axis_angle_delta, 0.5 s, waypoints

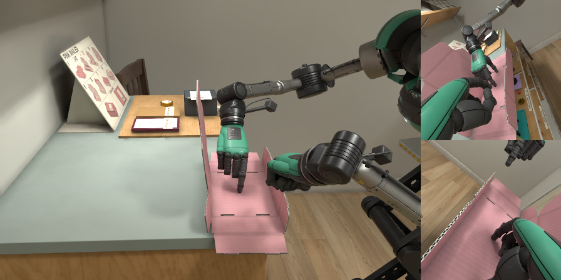R 509 -44 866, 0 1 -100, 0 100 1, 50, tips 14 2 124, 15 91 125, 6 43 72, -10 40 65, -22 39 59. L 432 185 940, 10 -28 -96, -29 91 -30, 0, tips 32 -78 95, 28 -109 122, 5 -40 64, -10 -38 59, -22 -37 55. Base. Camera 609 906 1347, -3 -93 -36, -100 3 1

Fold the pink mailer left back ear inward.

right position: -0.1 -0.2 -1.5; rotation: -0.57 0.82 0.03 0.7; gripper: 4.7; thumb: 0.1 0.2 0.0; index: 0.0 -0.2 0.0; middle: 0.0 0.0 -0.1; ring: 0.0 0.0 0.0; little: 0.0 0.0 0.0
left position: 2.4 4.3 0.5; rotation: 0.29 0.11 -0.95 4.1; thumb: 0.0 0.0 0.0; index: 0.0 0.0 0.0; middle: 0.0 0.0 0.0; ring: 0.0 0.1 0.0; little: 0.0 0.0 0.0
